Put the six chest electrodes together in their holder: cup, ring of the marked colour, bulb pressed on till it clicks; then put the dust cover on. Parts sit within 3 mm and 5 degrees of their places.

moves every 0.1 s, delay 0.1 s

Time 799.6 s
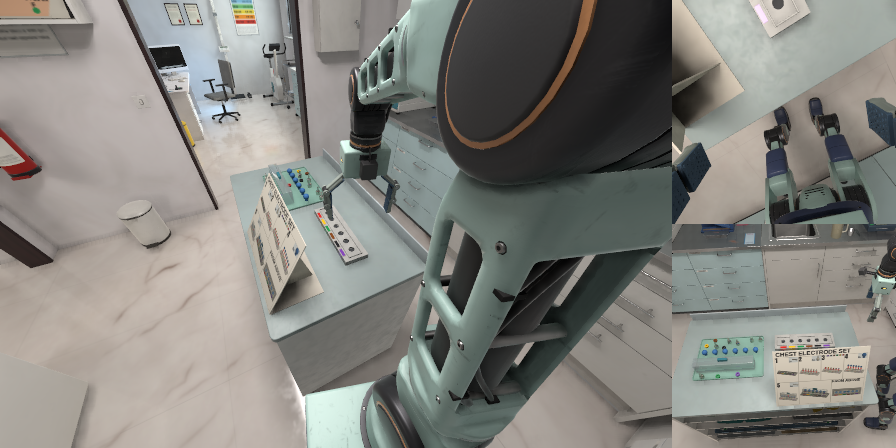C543 R515592362500600500599500516138e526502278

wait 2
B500498501
B500495503
B500492505
B500490506
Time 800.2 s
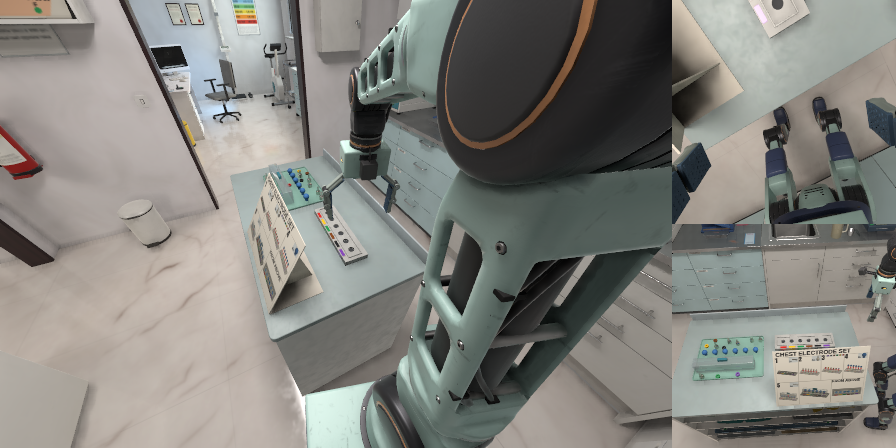C543 R515592362500600500599500516138e526502277

B500489506
B500486508
B500484509
B500482511
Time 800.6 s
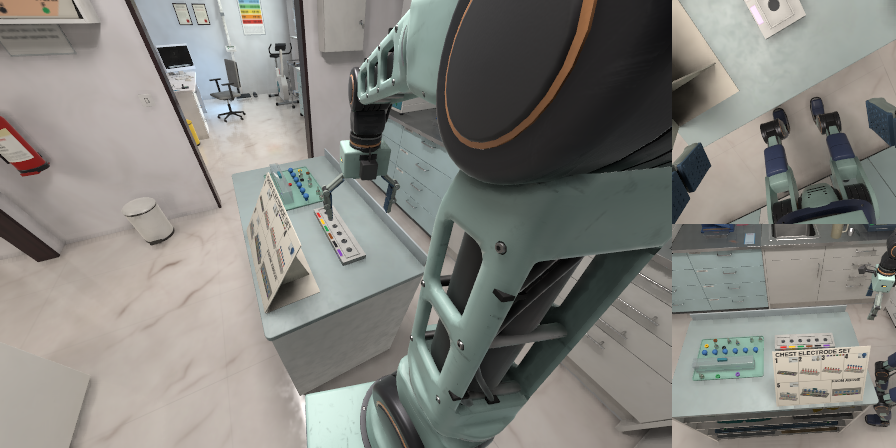C543 R515592362500600500599500516138e525502277

B500480512
B501478513
B501476514
B500474515
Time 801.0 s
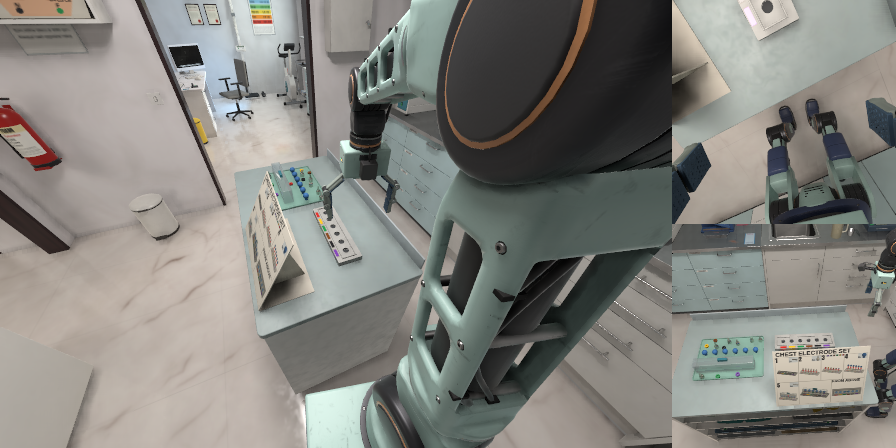C543 R515592362500600501599500516138e525502277

B500472516
B501470517
B501469518
B501468519
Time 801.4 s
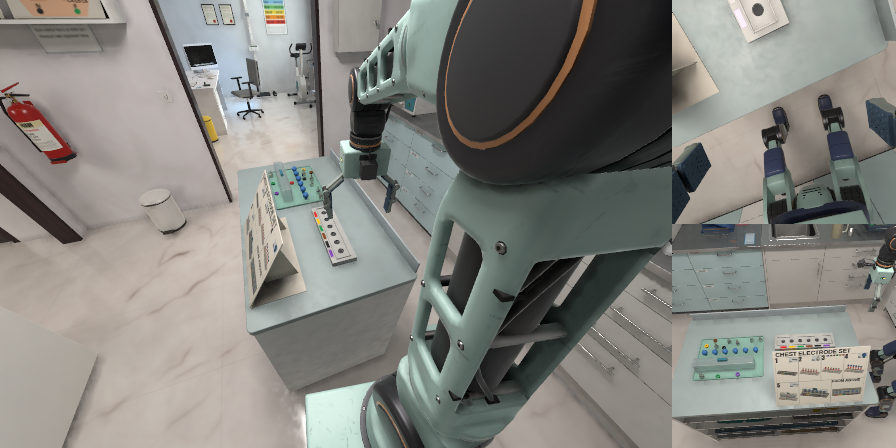C543 R515592362500600501599500516138e524502277

B500466520
B500465521
B501464521
B501463522
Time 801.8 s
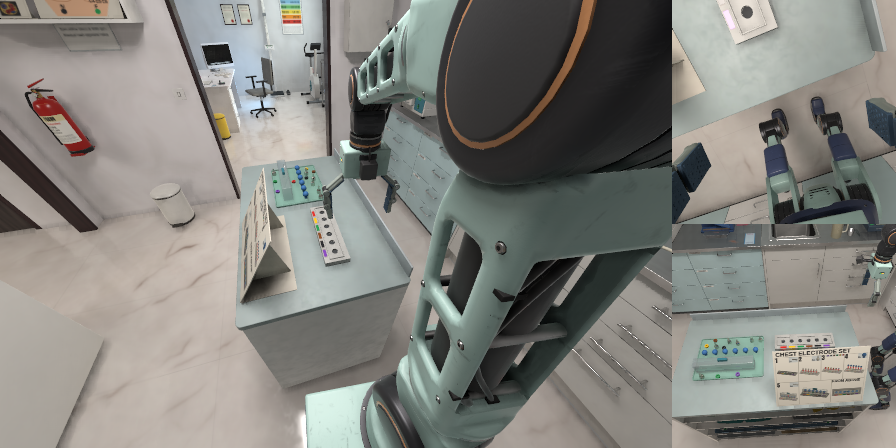C543 R515592362500600501599500516138e524502277

B501462522
B501461523
B501460523
B501460523
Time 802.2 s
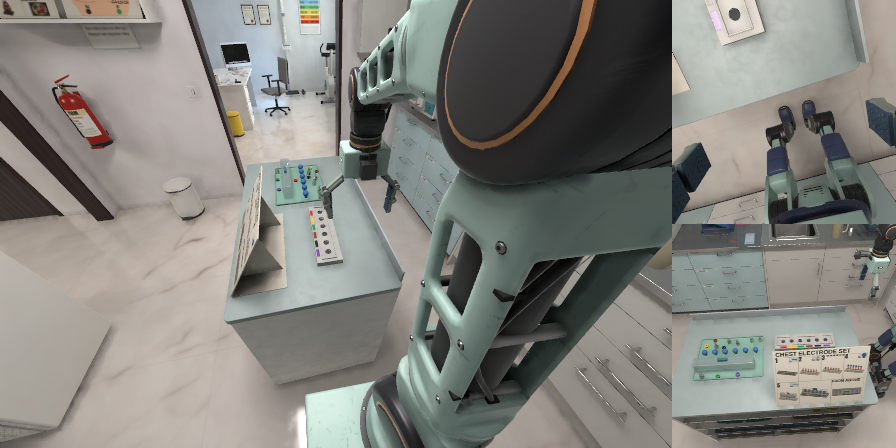C543 R515592362500600501599500516138e524502277

B501460523
B501460524
B501459524
B501459524
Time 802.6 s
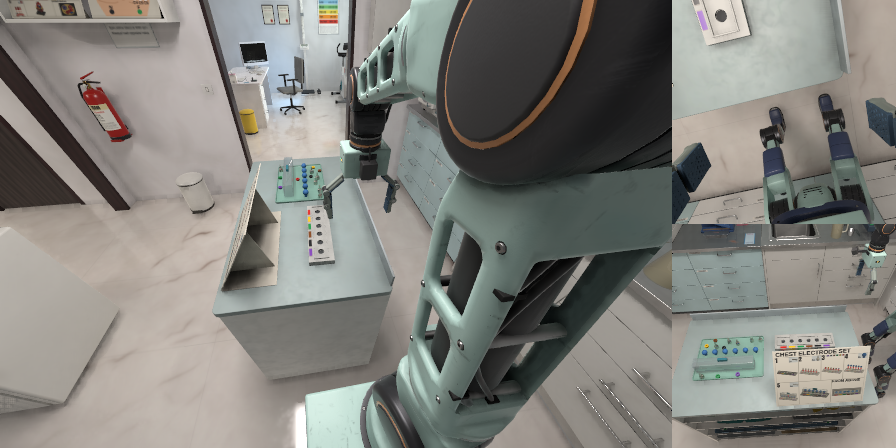C543 R515592362500600500599500516138e524502277

B501460524
B501460523
B501461523
B501462523
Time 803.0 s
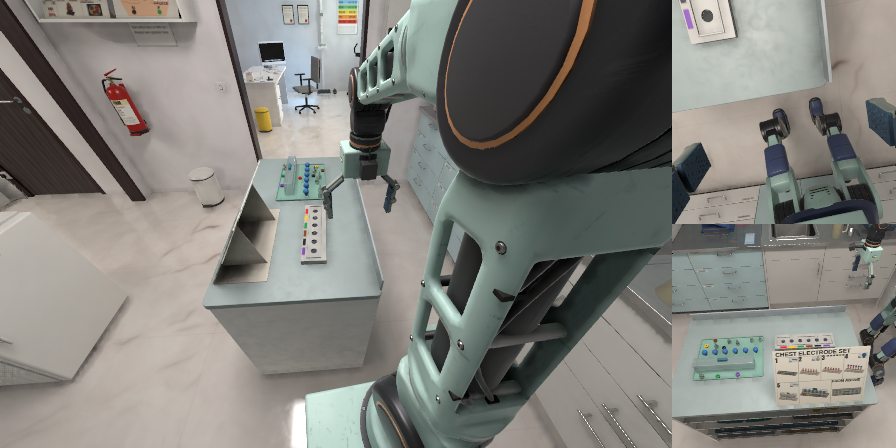C543 R515592362500600501599500516138e524502277

B501462522
B500463521
B500464521
B501465521
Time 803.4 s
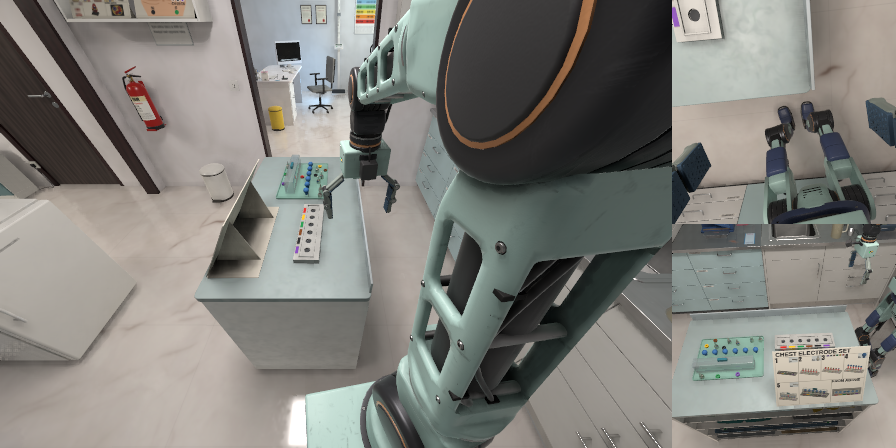C543 R515593362500600500599500516138e524502277

B501467520
B501468519
B500469518
B500471517
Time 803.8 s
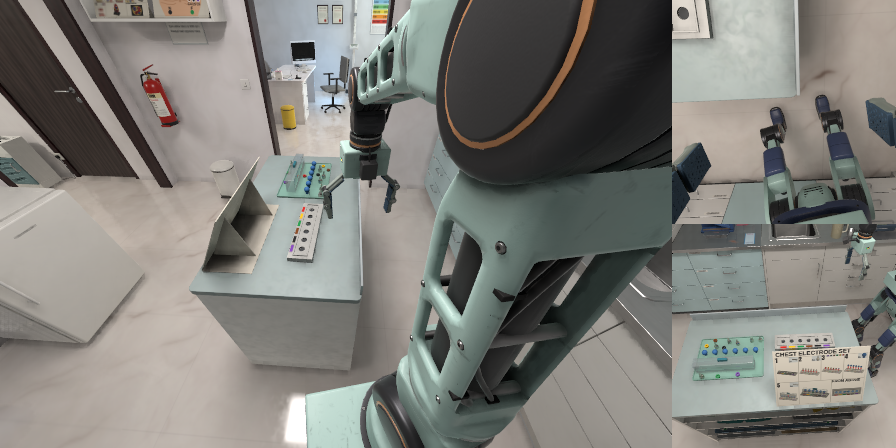C543 R515592362500600500599500516138e524502277

B501472516
B501474515
B500476514
B500478513
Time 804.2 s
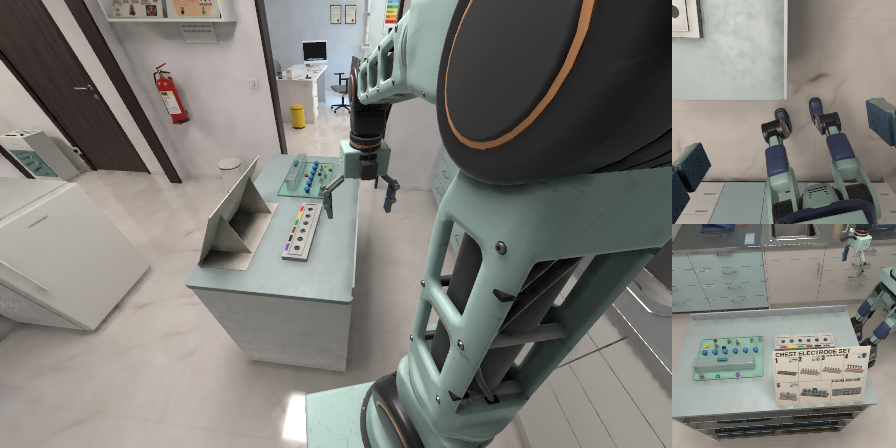C543 R515593362500600500599500516138e525502277

B500480512
B500482510
B500484509
B500486508
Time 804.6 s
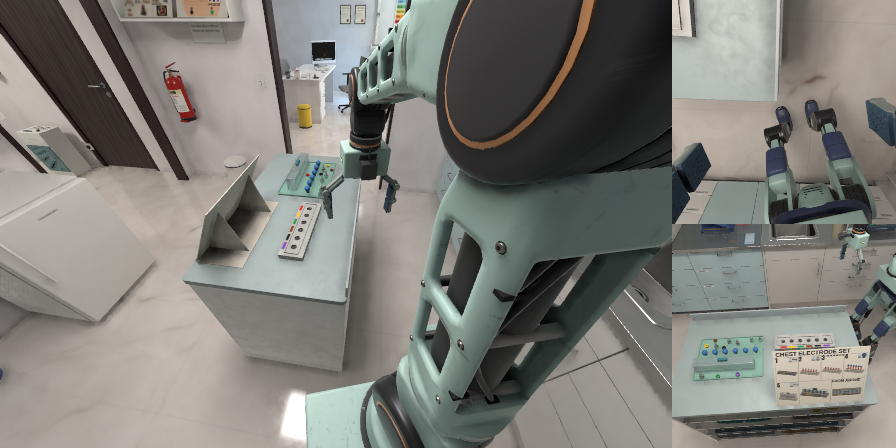C543 R515592362500600500599500516138e525502277

B500489507
B500491505
B500493504
B500495503
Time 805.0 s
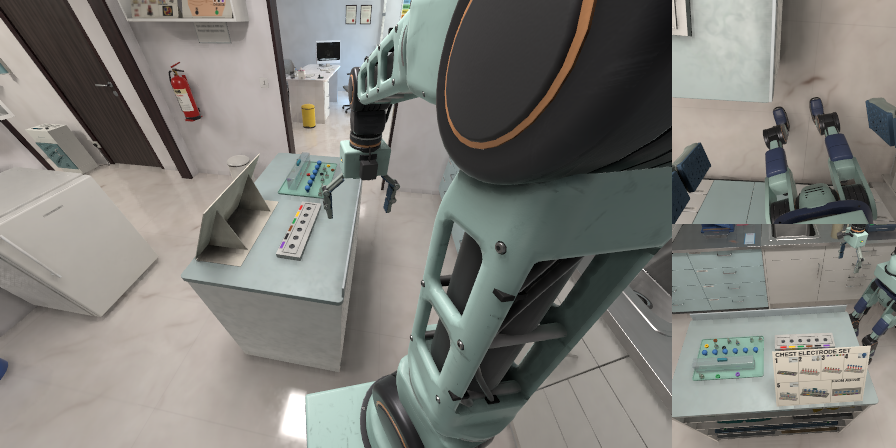C543 R515592362499600500599500516138e525502277

hold
B500498503
B500496510
B500491520
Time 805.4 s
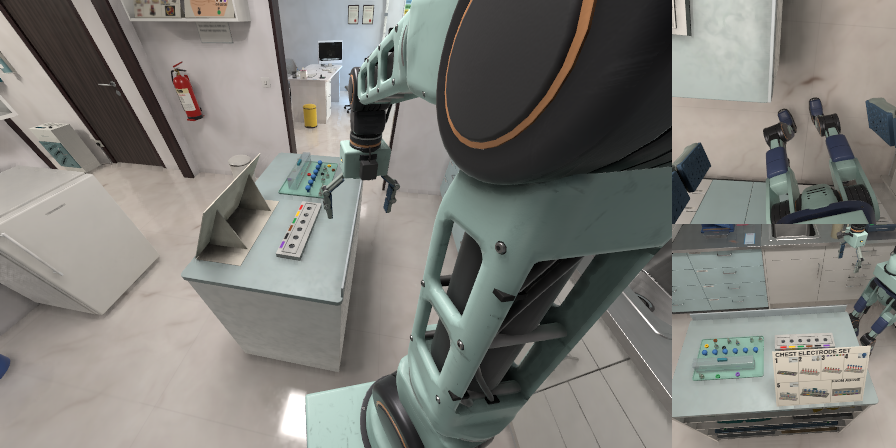C543 R515592362500600500599500516138e526502278

B499486529
B499482538
B499478546
B499475554
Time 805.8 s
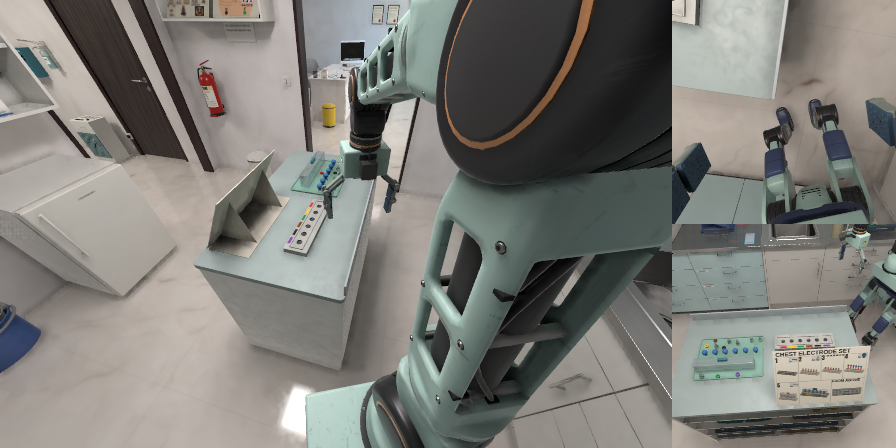C543 R515592362500600500599500516138e525502278

B499472560
B499469567
B499466572
B499464576
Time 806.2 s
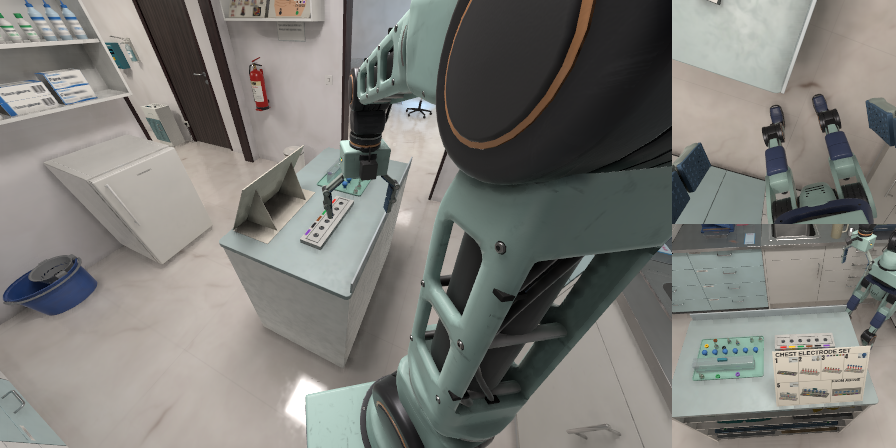C543 R515592362500600500599500516138e525502278

B499463579
B500463580
B500462582
B500463580
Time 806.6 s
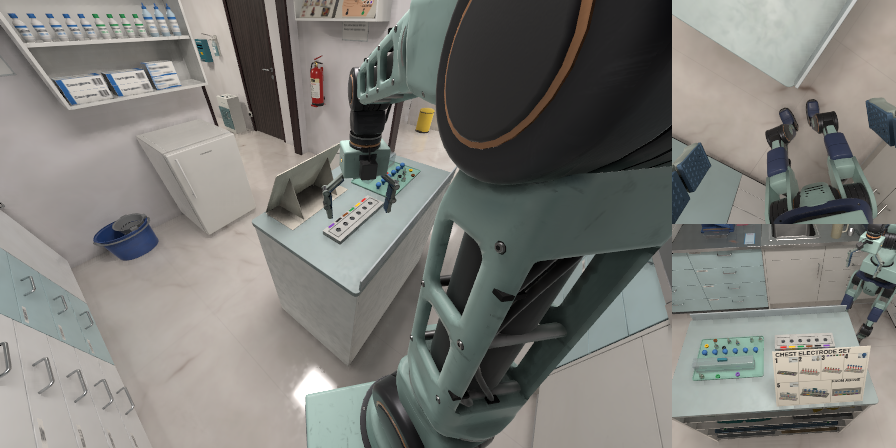C543 R515592362500600500599500516138e524502278

B499463580
B499465576
B499466573
B499468568
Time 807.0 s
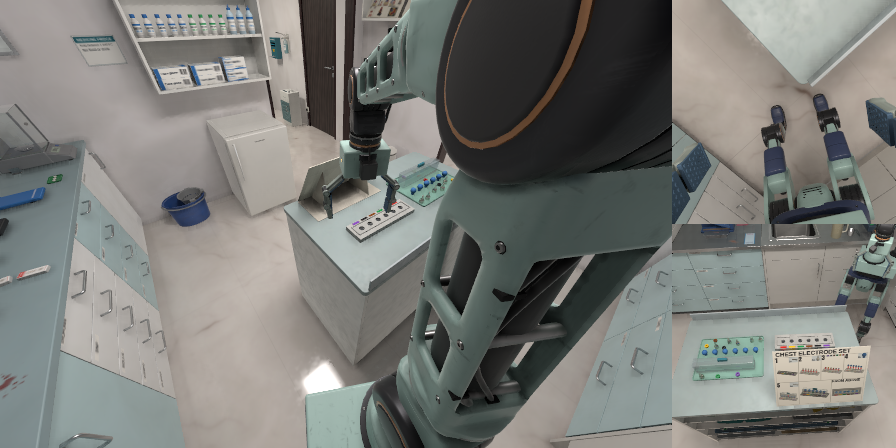C543 R515592362500600500599500516138e525502278

B499471562
B499474556
B499477550
B499481541
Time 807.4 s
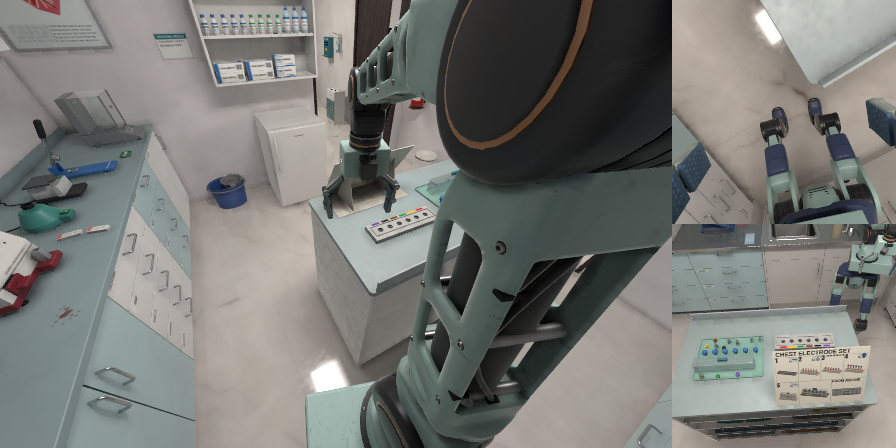C543 R515592362500600500599500516138e525502278

B500486531
B500490523
B499494514
B499497505
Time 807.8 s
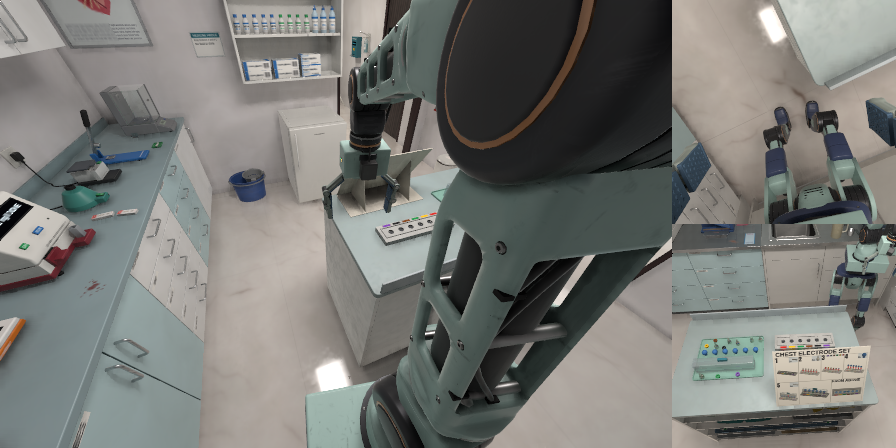C543 R515593362500600500599500516138e526502277

B500498500
B501496500
B501494501
B500491502
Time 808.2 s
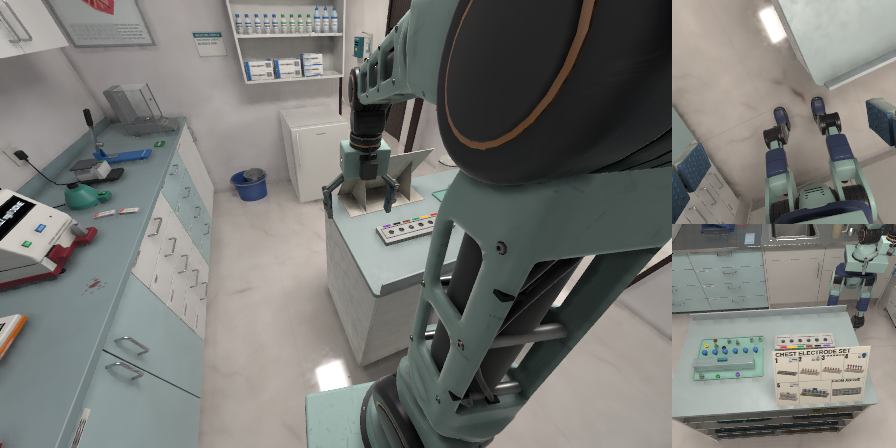C543 R515592362500600500599500516138e526502277

B500489503
B501486503
B501484503
B501482503
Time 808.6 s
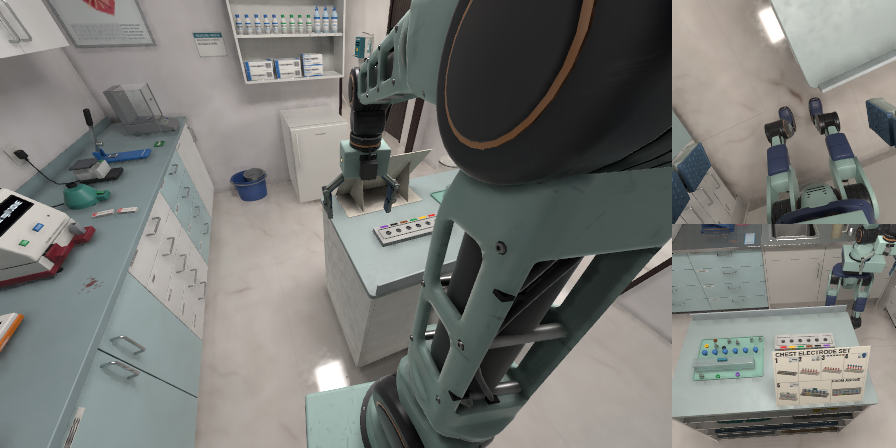C543 R515592362500600501599500516138e525502277

B501480504
B501478505
B501476505
B502474505
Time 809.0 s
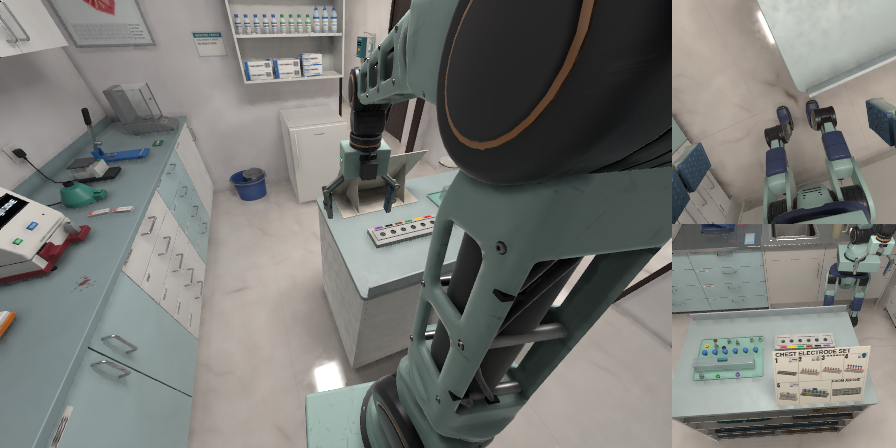C543 R515592362500600500599500516138e525502277

B502473506
B502471506
B502469506
B502467507
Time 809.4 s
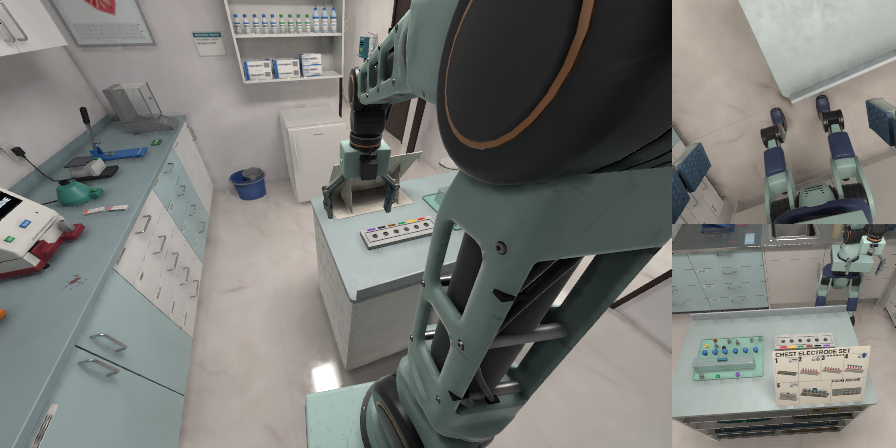C543 R515592362500600501599500516138e524502277

B502466507
B502465507
B502464507
B503463508
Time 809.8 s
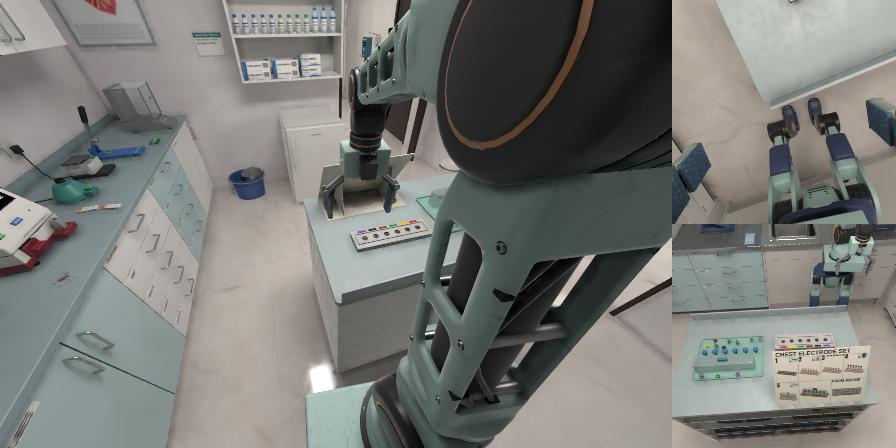C543 R515592362500600500599500516138e524502277

B503461508
B503460508
B502461508
B502460508
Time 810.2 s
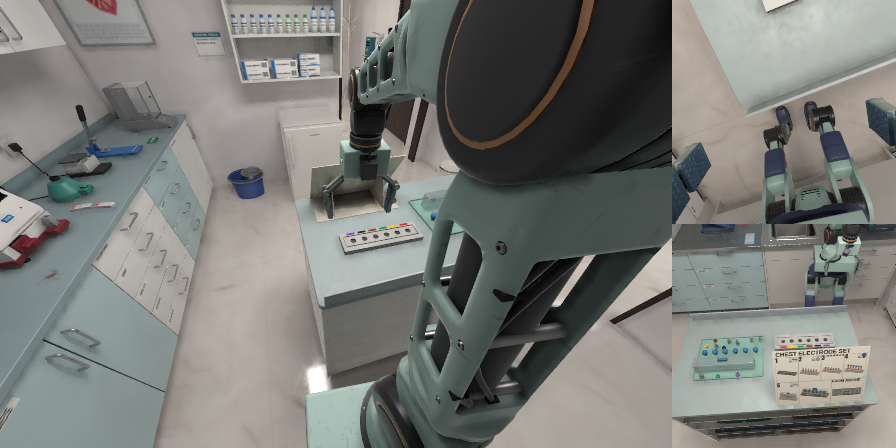C543 R515592362500600500599500516138e524502277

B502460508
B503460508
B503460508
B503460509
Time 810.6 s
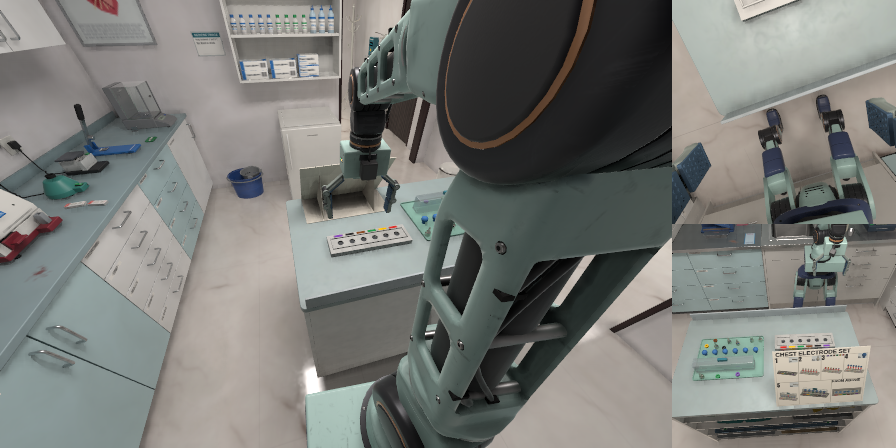C543 R515592362500600501599500516138e524502277

B502460509
B502460508
B503461507
B503462508
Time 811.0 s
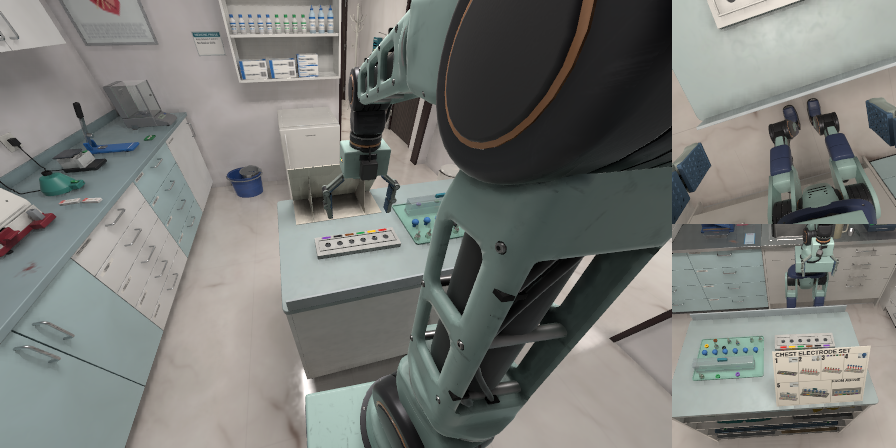C543 R515592362500600501599500516138e524502277

B502463508
B502464507
B502464507
B502466507
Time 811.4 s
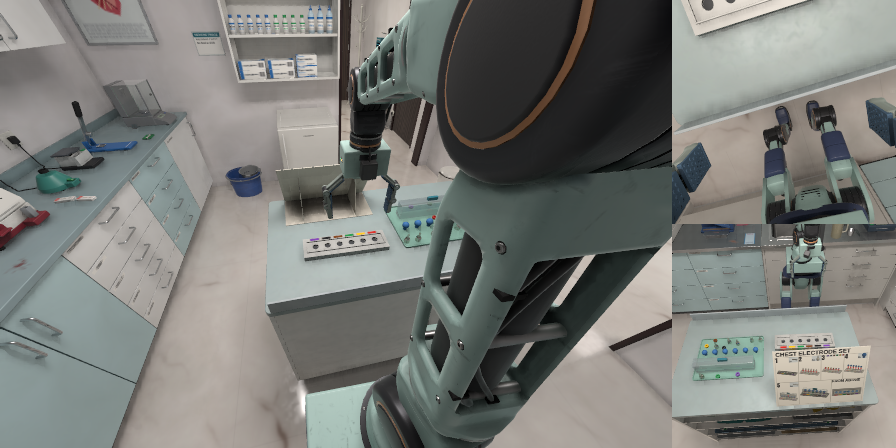C543 R515592362499600501599500516138e524502277

B502467507
B502469506
B502470506
B502472506
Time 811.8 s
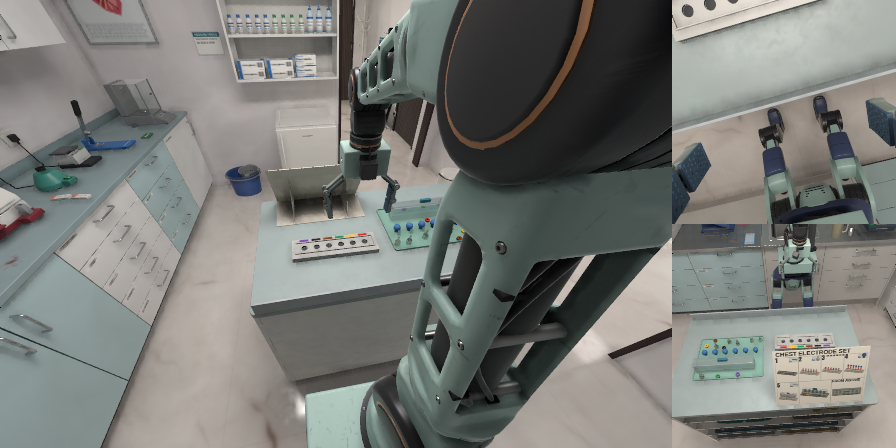C543 R515592362499600500599500516138e524502277

B502474506
B501476505
B501478504
B501480504
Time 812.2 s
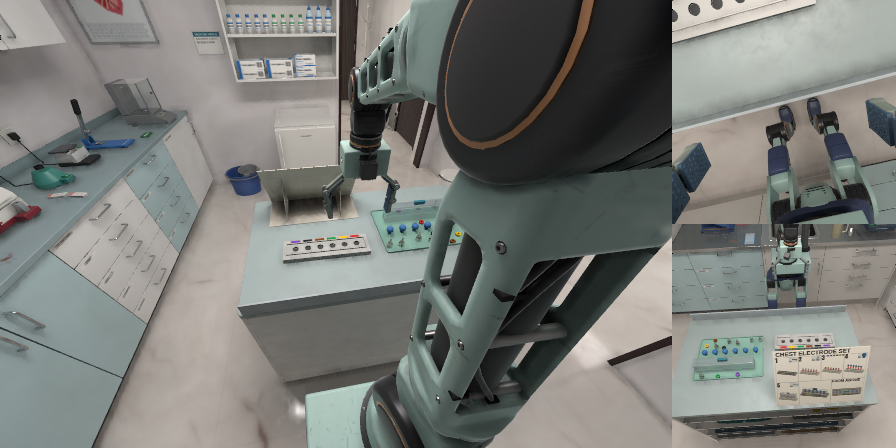C543 R515593362499600500599500516138e525502277

B501482504
B501485503
B501487502
B501489502
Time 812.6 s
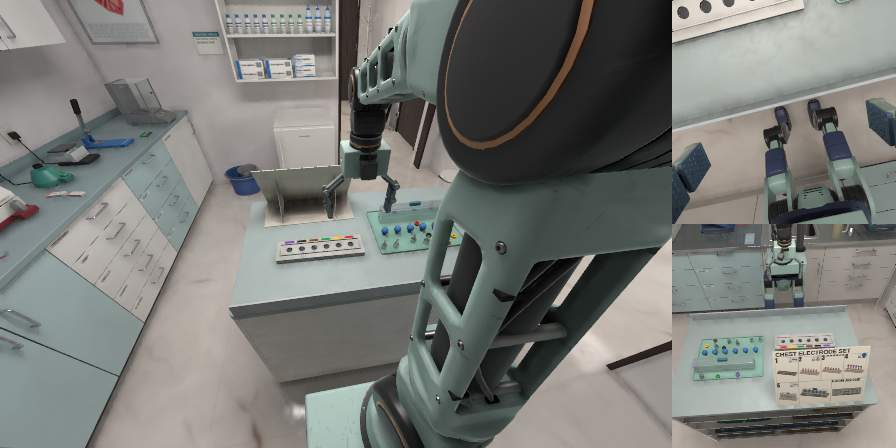C543 R515592362499600500599500516138e525502277

B501491502
B500494502
B500496501
hold
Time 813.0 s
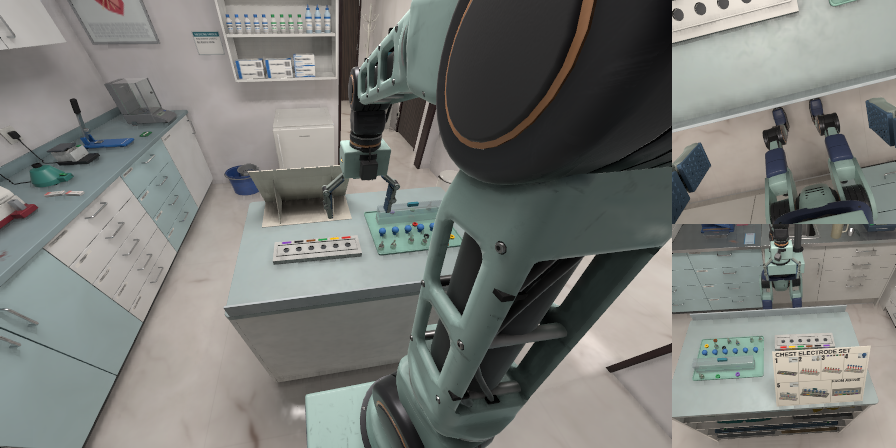C543 R515593362499600500599501516138e526502277

hold
hold
hold
hold
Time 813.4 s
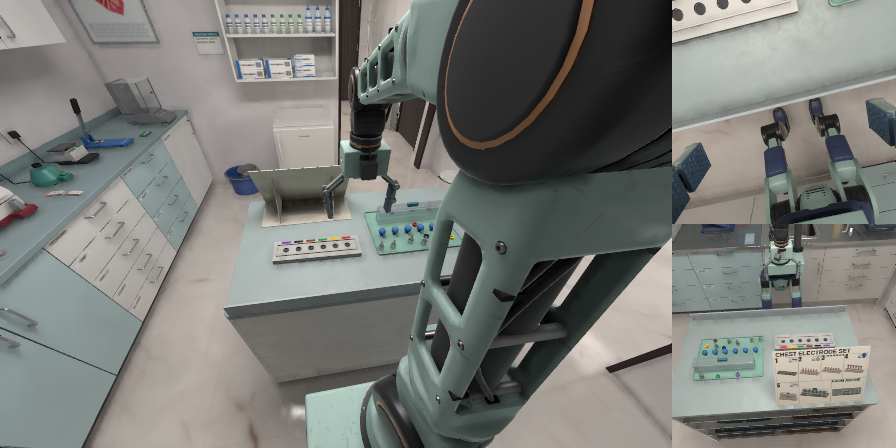C543 R515592362499600500599500516138e526502278

hold
B501497500
B502493500
B504487499
B505482499
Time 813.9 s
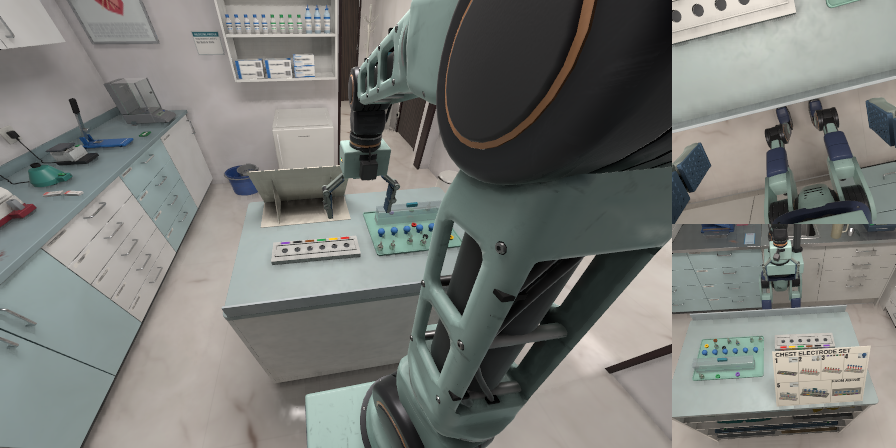C543 R515592362500600501599500516138e525502277

B506477499
B507473499
B508470499
B509468499
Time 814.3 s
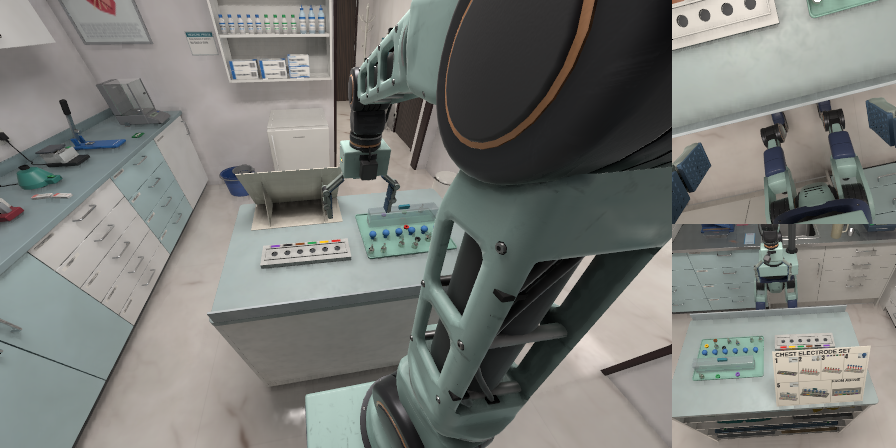C543 R515592362500600501599500516138e524502277

B510465498
B511463498
B511463499
B510464499
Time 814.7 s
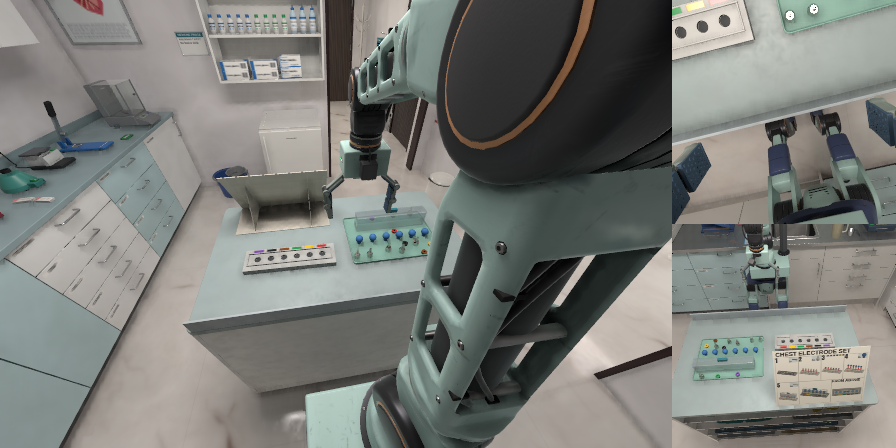C543 R515592362499600501599500516138e524502277

B509465498
B509467498
B509469499
B508472499
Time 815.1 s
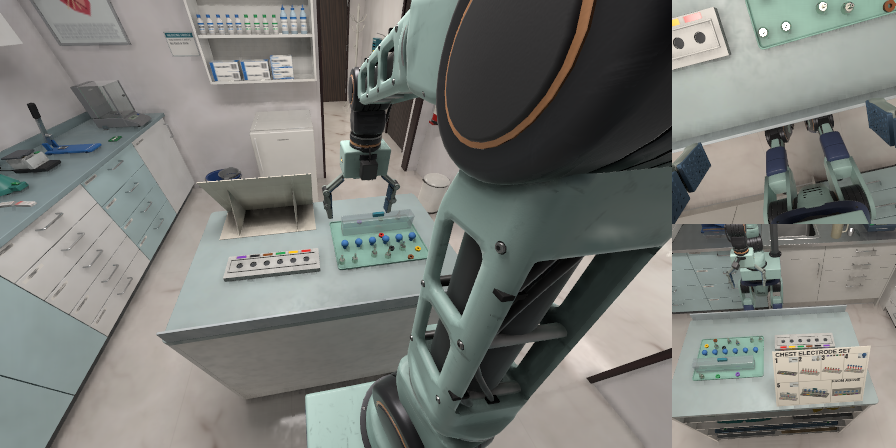C543 R515592362499600500599501516138e524502277

B507476499
B505481499
B504486499
B503491500
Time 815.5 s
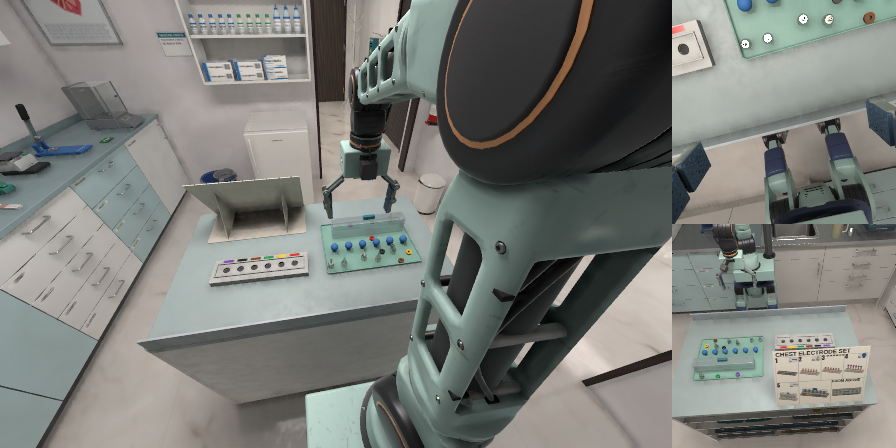C543 R515593362499600500599501516138e525502277

B501495500
hold
hold
hold
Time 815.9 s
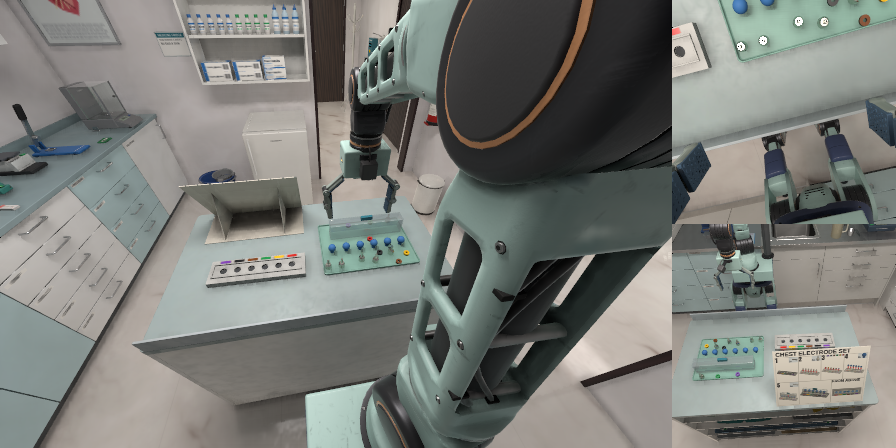C543 R515592362499600500599501516138e526502278

hold
hold
R496510503500499500460
R491521508500498500460
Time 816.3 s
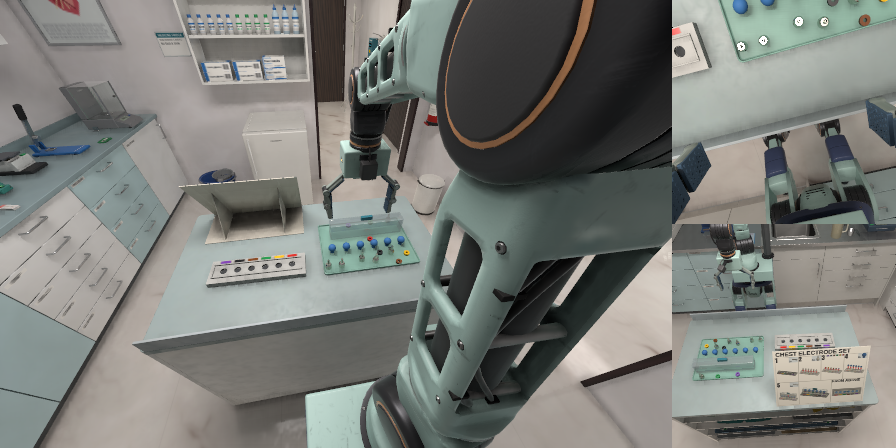C543 R515593363499600501599500516138e526502278

R485533513500496500460
R481540516500494500460
R480544516500493500460
R480545517500493500460
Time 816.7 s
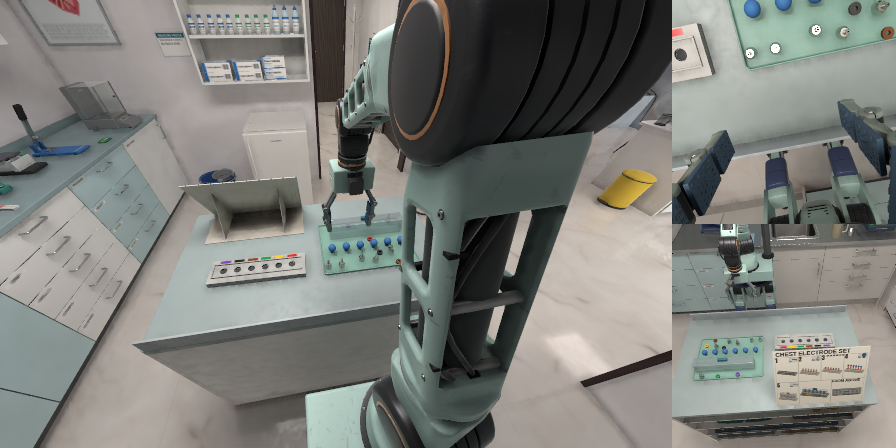C543 R508608368500600500597500523093e521504286

R481544517501493500460
R481544516501493500460
R481544516501493500469
R481543516501494500500
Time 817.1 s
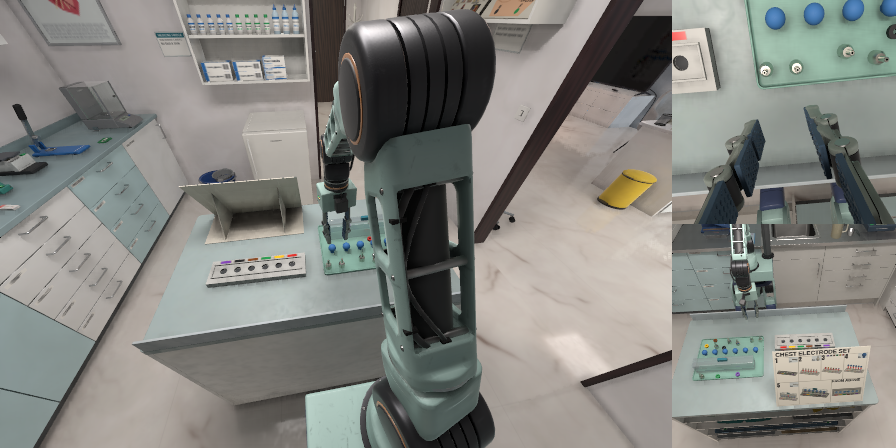C543 R499627375500600499594500533035e514511301

R486535512501496500500
R492523507501498501500
R497511503
hold
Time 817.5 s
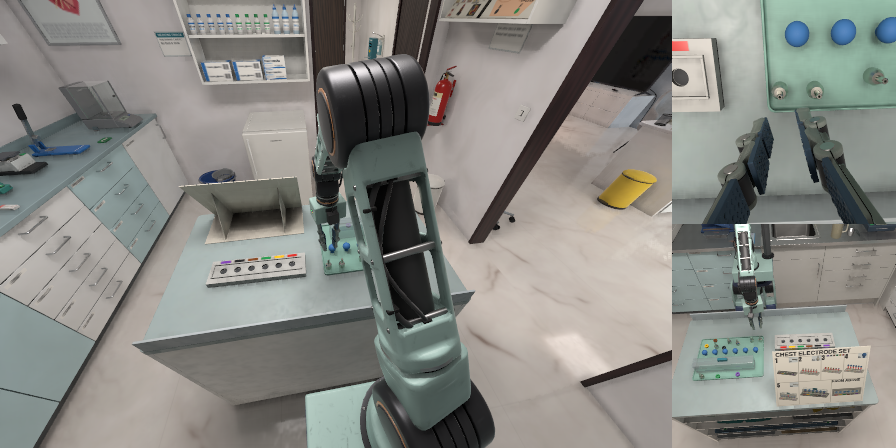C543 R494641380500600500593500538026e509518311

hold
hold
hold
R499508500
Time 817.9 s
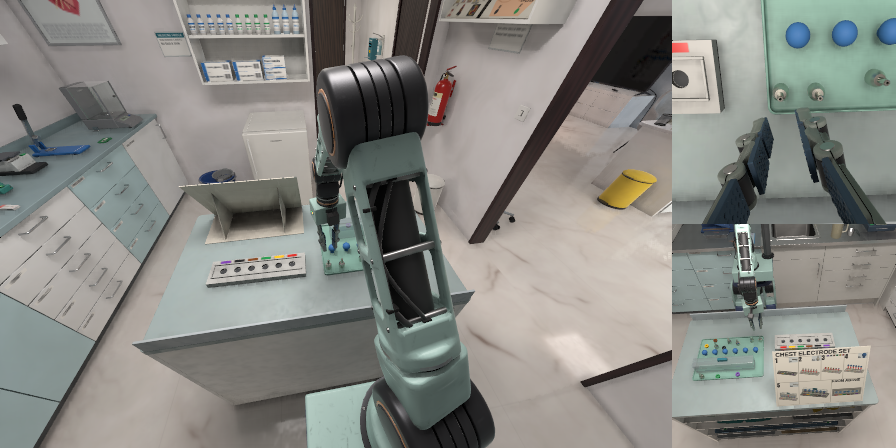C543 R494641380500600500593500538026e509518312

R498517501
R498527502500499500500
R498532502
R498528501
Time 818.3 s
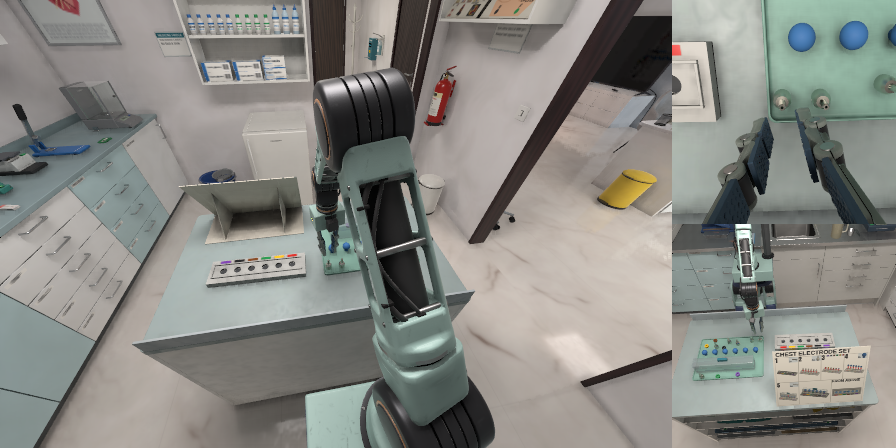C543 R493650380500600500592500538026e507521315

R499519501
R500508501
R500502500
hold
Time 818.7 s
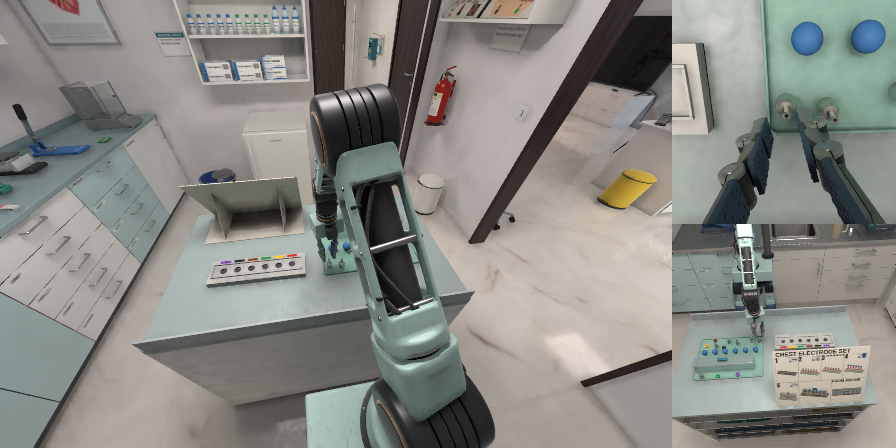C543 R493657381500600500592500539026e506525320

hold
R503498509
R507497516
R507500517
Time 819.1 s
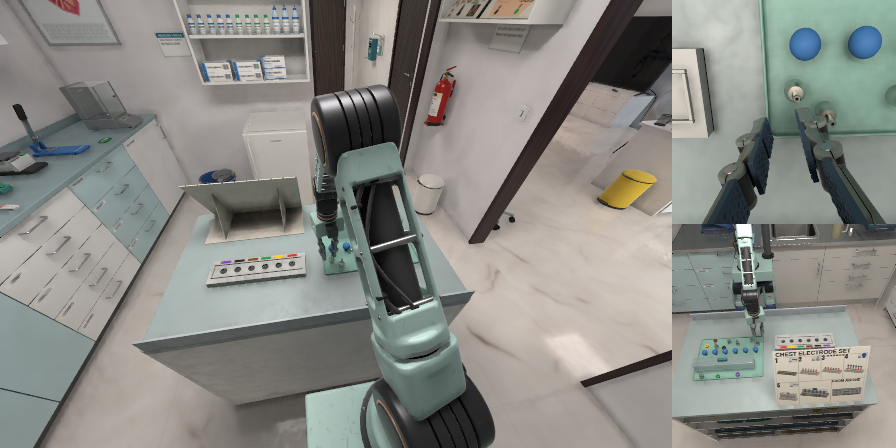C543 R494656383500600500592500539026e506526320

R505503513
R503503507
R501501502
hold
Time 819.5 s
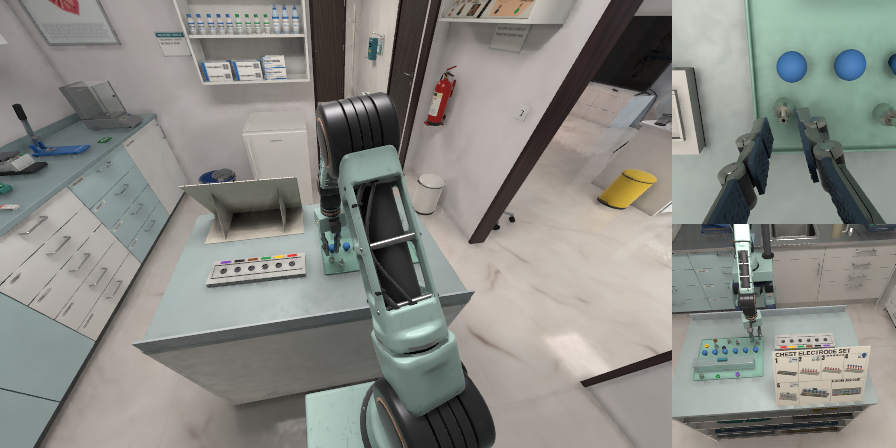C543 R495657388500600500592500539026e507528323

hold
hold
R500509501
R500517501
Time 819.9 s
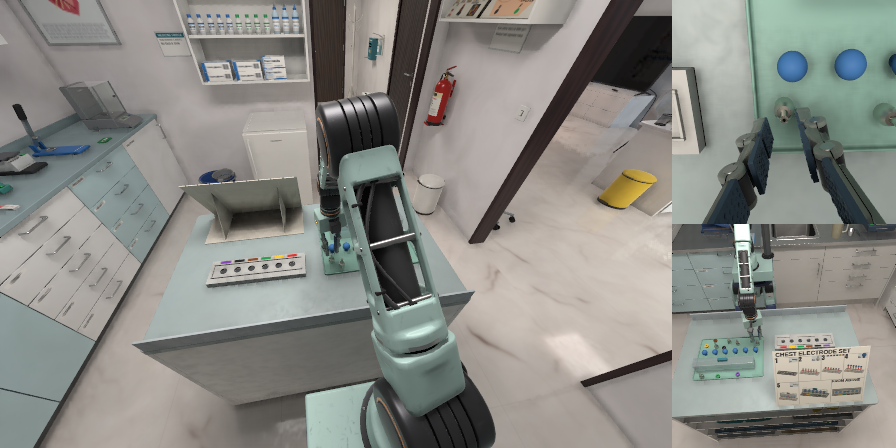C543 R495657388500600500592500539026e507528323

R500519501
R500514500
R499508500
hold
